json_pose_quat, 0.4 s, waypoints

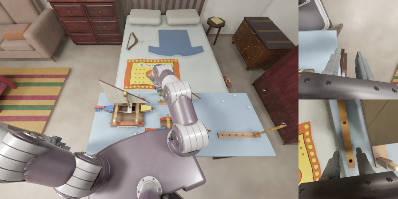R 508 -316 47, -15 -39 -91, -93 36 0, 38. L 257 418 161, 0 0 -100, 50 86 0, 36. Base. Head -18 60. Camera 7 -20 910, 47 -16 -87, -31 -95 0
{"right": {"position": [0.508, -0.316, 0.047], "rotation": [0.179, 0.554, -0.804, 0.121], "gripper": 0.038}, "left": {"position": [0.257, 0.418, 0.161], "rotation": [0.000, 0.261, 0.965, 0.000], "gripper": 0.036}, "base": [0.000, 0.000, 0.000], "head": [-0.315, 1.046]}

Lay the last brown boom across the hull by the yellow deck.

{"right": {"position": [0.507, -0.315, 0.018], "rotation": [0.181, 0.553, -0.803, 0.125]}}
